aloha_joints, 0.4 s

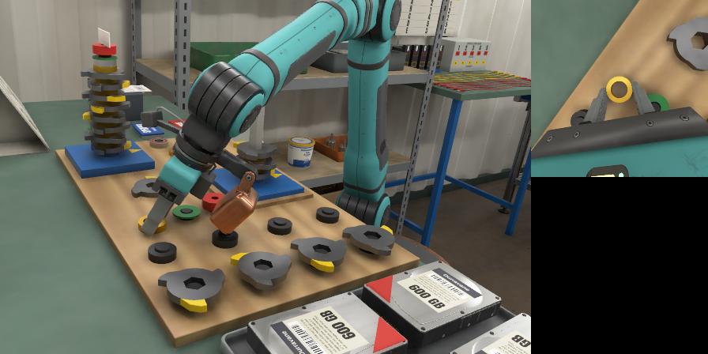R joints -39 15 92 -27 65 -103, 724 412 891, 40 -22 -89, -48 -88 0, 42. Camera 833 1107 1255, -35 -86 -38, -93 35 8
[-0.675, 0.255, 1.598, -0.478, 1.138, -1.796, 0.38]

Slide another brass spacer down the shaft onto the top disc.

[-0.675, 0.250, 1.574, -0.472, 1.165, -1.812, 0.28]
